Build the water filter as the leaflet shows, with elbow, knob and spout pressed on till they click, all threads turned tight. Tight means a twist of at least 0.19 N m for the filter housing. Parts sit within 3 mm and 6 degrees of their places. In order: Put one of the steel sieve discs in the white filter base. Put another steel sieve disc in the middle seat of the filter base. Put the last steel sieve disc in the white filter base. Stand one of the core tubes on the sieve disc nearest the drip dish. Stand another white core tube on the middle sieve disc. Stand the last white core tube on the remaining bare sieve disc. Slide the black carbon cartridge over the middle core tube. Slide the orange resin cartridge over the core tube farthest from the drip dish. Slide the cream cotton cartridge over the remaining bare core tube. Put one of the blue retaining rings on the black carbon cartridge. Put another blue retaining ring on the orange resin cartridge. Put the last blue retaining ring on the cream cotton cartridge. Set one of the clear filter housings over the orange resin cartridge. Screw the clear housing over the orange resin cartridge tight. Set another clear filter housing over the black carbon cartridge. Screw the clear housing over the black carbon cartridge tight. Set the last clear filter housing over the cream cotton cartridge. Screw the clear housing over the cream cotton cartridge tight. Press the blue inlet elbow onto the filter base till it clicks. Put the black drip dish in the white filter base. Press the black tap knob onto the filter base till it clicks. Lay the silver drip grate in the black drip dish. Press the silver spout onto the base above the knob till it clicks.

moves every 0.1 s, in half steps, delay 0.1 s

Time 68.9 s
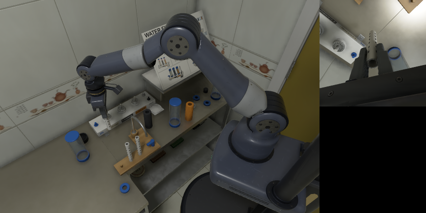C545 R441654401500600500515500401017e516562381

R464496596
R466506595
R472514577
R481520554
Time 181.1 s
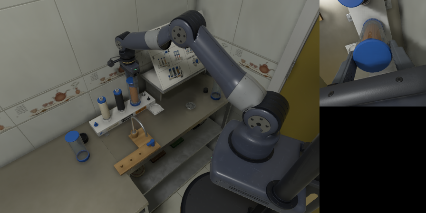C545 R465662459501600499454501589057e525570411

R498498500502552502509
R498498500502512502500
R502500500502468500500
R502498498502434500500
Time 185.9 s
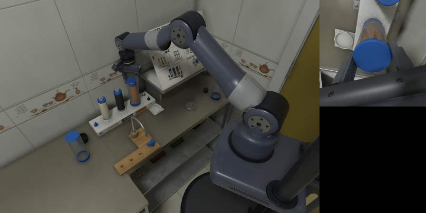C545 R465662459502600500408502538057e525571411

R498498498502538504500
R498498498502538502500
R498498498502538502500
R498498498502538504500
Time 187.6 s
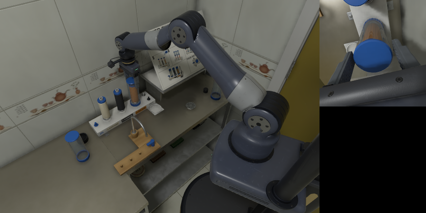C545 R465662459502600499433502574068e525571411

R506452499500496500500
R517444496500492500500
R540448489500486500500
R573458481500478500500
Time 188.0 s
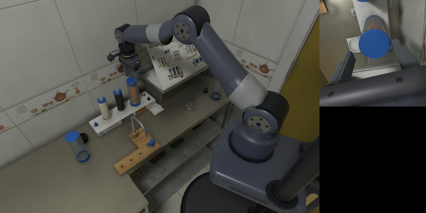C545 R467652458501600499429501571068e527566409

R595472477500472500515
R607482479500470500500
R609490481500470500500
R609492485500470500500
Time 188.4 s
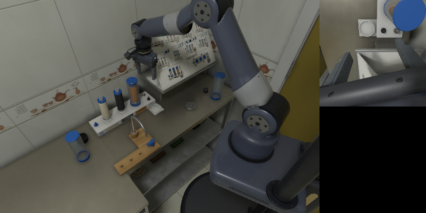C545 R491647453501600500414501552083e544548402

R608496489500470500500
R610498493500470498500
R611500497500470498500
R608502503500472500500
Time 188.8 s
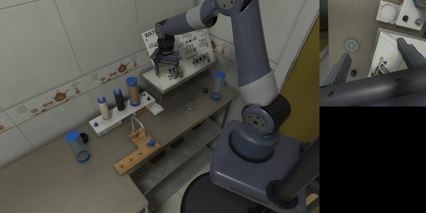C545 R515646451501600500405500531083e557540397

R608504507500472500500
R609504511500470498500
R609506517500468498500
R606508523500470498500
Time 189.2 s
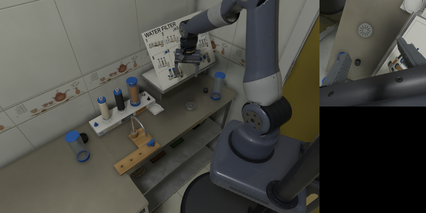C545 R538648453500600500400500509083e568536396

R605510529500470498500
R603512535500470500500
R600514540500470500500
R597516546500470498500
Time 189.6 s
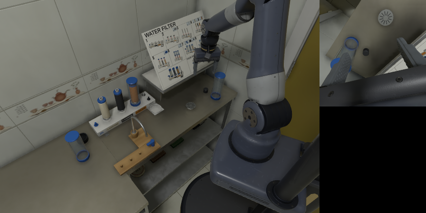C545 R561651461499600500401499486083e576536399

R590522551500470498500
R584530557500470498500
R566534552500476498500
R544534540500482498500
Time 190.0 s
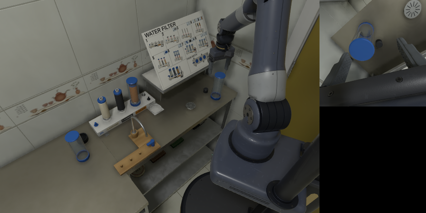C545 R578657472500600500406499466083e582541410

R523530523500486498500
R509522509500492500500
R502512502502496500500
hold
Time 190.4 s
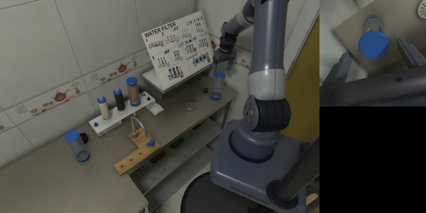C545 R582662475500600500409500459083e584545415

hold
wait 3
R498498500
hold
R498500500
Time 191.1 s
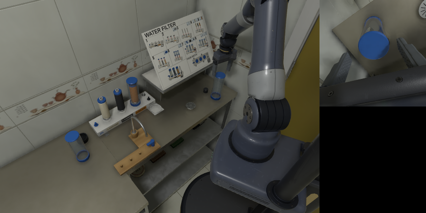C545 R581662475500600500409500459083e583545415

hold
hold
R500510498
R500522498500502500500
R498534498
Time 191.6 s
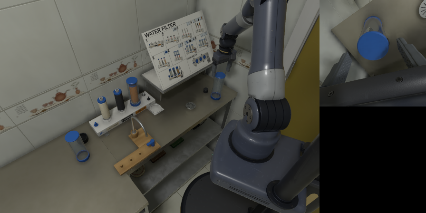C545 R581663475500600500409500459083e583545416

R498538498
R500530498
R500520498
R500510498
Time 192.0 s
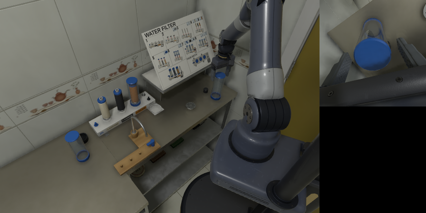C545 R581670475500600500409500460083e583548420

hold
hold
R500498498498500500461
hold
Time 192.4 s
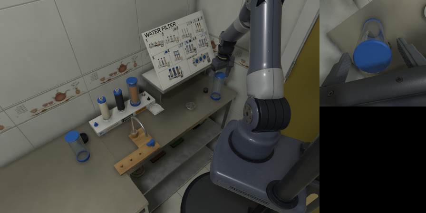C545 R581671475500600499409500460080e583549421

hold
hold
hold
hold
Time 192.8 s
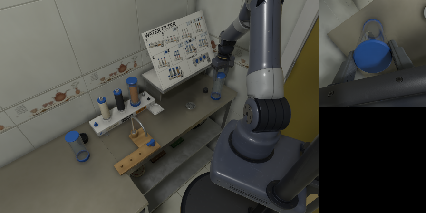C545 R581671475500600499409500460057e583549421

R500496500
R498480498502496500500
R493462491502490500500
R475448471500480500500
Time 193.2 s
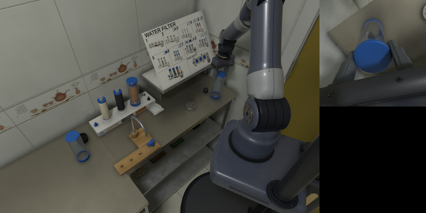C545 R581669475500600500409500458056e583548420

R457440454500468500500
R442442447500464500500
R434448444500464500500
R432456447498464500500
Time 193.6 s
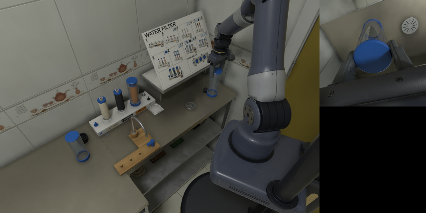C545 R569655464500600500424500435056e578538404

R428458449498462500500
R425460453500462500500
R421462456500464500500
R419464458500464502500
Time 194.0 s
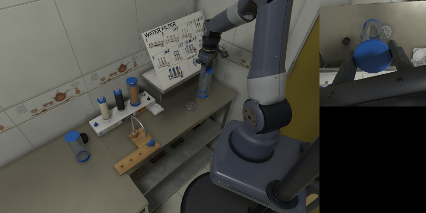C545 R553647453501600500445500416056e574534393

R418464462500462502500
R418464466500462500500
R413466467500464500500
R411466471500464502500
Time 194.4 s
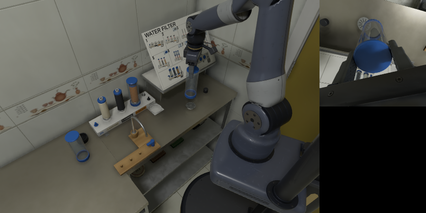C545 R534639446501600500471500404056e570533387

R411468473498462502500
R412470475498464500500
R410470479500464500500
R410470481500464500500
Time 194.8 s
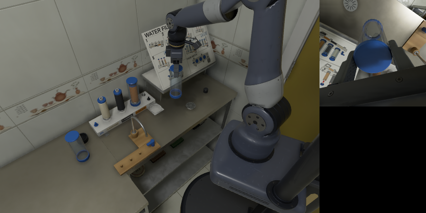C545 R515633440501600500498500400056e564534386

R409472483500462502500
R411474487500464502500
R408472491500464500500
R408474493500464500500
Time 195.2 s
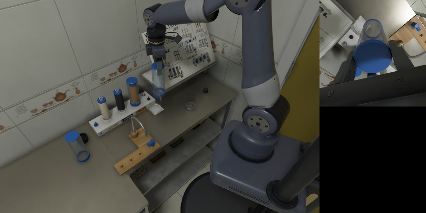C545 R494627438501600500527499404056e554537388

R410476495500464502500
R407478499500464502500
R407480503500464500500
R406482507500462500500
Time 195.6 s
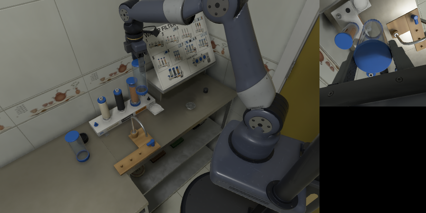C545 R476622437501600500549499413056e545542391

R408484511502464502500
R409488515502464502500
R419492518500466502500
R437500521500474502500
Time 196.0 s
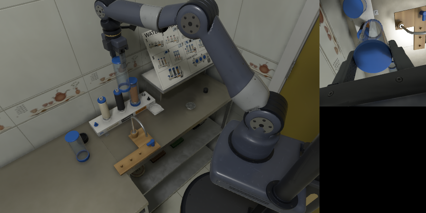C545 R454620441501600500574499432056e526560398

R457504521500482502500
R478504515502488502500
R491506511502494500500
R499502506500496500500
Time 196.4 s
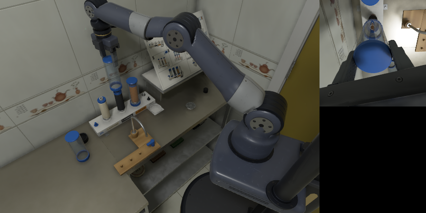C545 R447621444501600500580500440056e519569401

R502502502
hold
R502498500
hold
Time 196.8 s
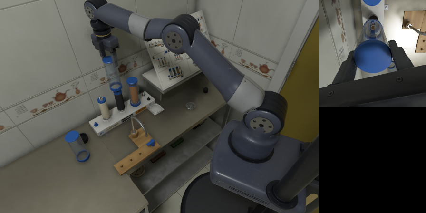C545 R447622445500600500581500441056e519570402

hold
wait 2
R504498498
R506498499
hold
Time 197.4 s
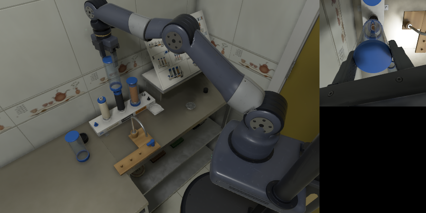C545 R447622445501600500581500441056e519569402

hold
hold
R506512499
R508526499
R506528499
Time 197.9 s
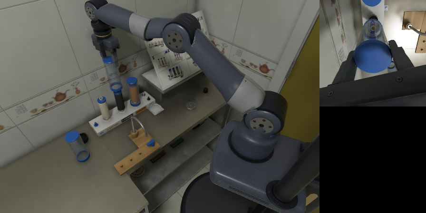C545 R448624444501600500581499441056e520568401

R502530498
R502544500
R502560500
R502574500
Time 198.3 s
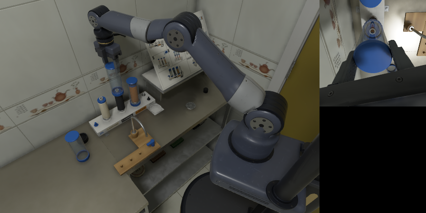C545 R448633444501600500581500441056e520569402

R502582500
R502582500
R502578500
R502560500
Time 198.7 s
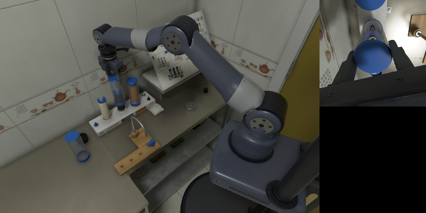C545 R448651445501600500581499441056e518573403

R502544498
R502524498
R502510498500506502500
R502504498500536500500
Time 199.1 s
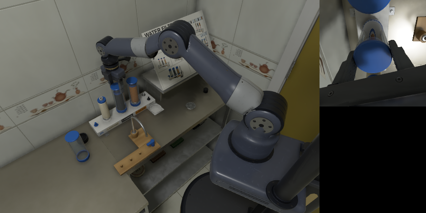C545 R448660445500600500581500441057e516575403

R504502498500568500500
R504502498500592500500
R504502498500606500500
R504502498500608502500
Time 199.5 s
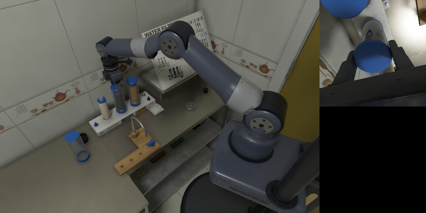C545 R447660445500600500538500407056e516576404

R504502498500610502500
R504502498500610502500
R504502498500612502500
R504502498500612502500
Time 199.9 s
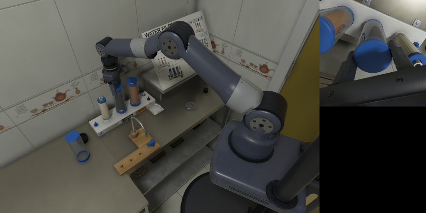C545 R447660445501600500458500409056e516576404

R504502498500612502500
R504502498500612502500
R504502498500612502500
R504502498502610502500
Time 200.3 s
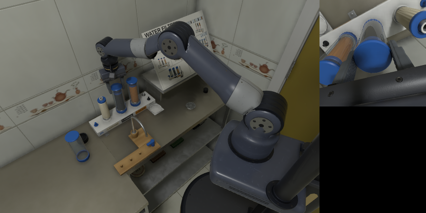C545 R447660445501600499405501470056e516576404

R504502498502610502500
R504502498502612502500
R504502498502610502500
R506502499502612502500
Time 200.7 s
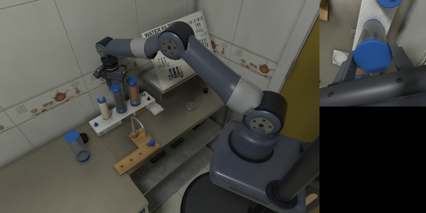C545 R447660444501600499409501541056e516576404

R506502499502610502500
R506502499502602502500
R506502499502584502514
R506502499502550502500
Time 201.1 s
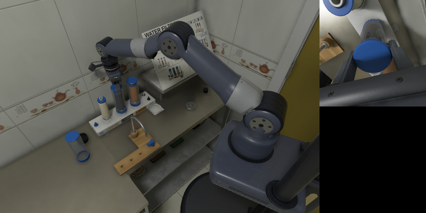C545 R447660445500600499466501594056e516576404

R502500500502510502500
R500498500502464500500
R500500500502428500500
R502498500500408500500
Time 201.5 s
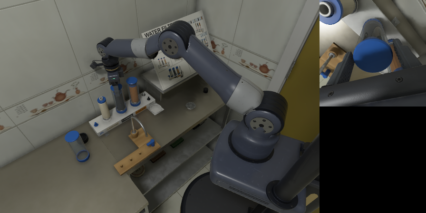C545 R448661444500600500467500595070e516575404

R502498500500398500500
R502498500500390500500
R502498500500390500500
R502498500500390500500
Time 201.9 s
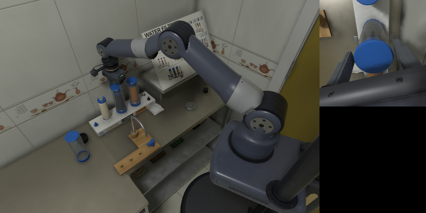C545 R448661444500600500410500544070e516575404

R502498500502392500500
R502498498502392500500
R502498498500390498500
R502500500500390498500
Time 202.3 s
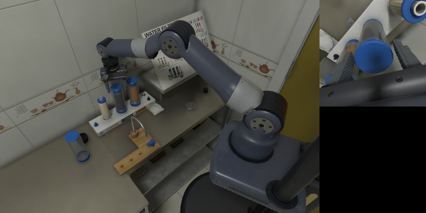C545 R448661444500600500404500474070e516575403

R502500500500390500500
R502498500500392500500
R502498500500392500500
R502498500500392500500
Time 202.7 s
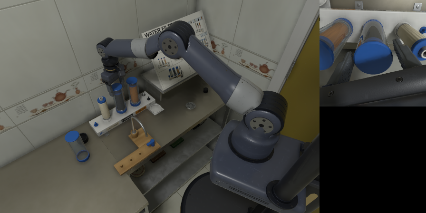C545 R448661444500600500464500407070e516576404

R502498500502390500500
R502498498502392500500
R502498498500394498496
R502498500500400498500
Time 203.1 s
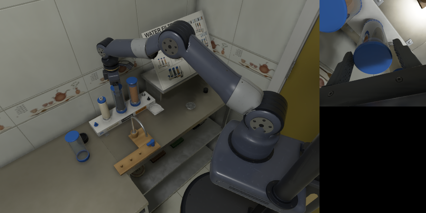C545 R448661444500600500544500410070e516575404

R502500500500416500500
R502498500500448500500
hold
hold
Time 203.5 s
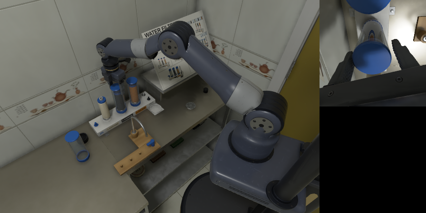C545 R448661445501600500582499443066e516576404

hold
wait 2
R500496498502504502485
R498496500502514502500
R500496500500540500500
